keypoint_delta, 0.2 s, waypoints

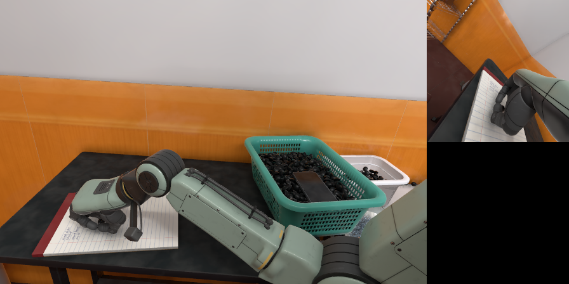R -244 457 474, -17 94 29, -97 -21 10, 0, tips 22 44 129, 25 64 132, 8 53 78, -13 51 70. Camera 470, 2 43 90, 100 -5 0

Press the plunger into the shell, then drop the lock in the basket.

R508502499487498504479493503t501505497i501496498r500500500
